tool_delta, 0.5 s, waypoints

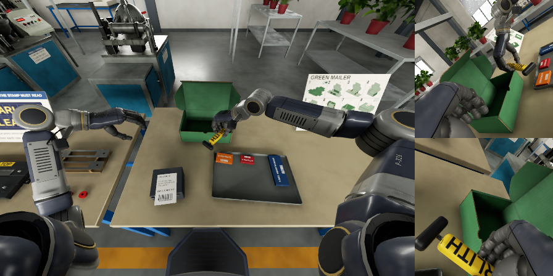R 60 467 420, 0 100 -1, -79 0 61, 21, tips 16 28 124, 21 64 125, 4 63 125, -12 62 122, -28 61 109. L -270 385 351, 37 91 21, -78 42 -45, 49, tips 15 -15 125, 21 -79 125, 4 -79 125, -13 -79 121, -27 -82 109. Base. Head 0 50. Camera 1377, 0 77 64, 100 0 0

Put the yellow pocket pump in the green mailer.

R470573496499500577485t501518494i500491497m500496498r500497499l500500500 L500500500500500500499t500500500i500500500m500500500r500500500l500500500
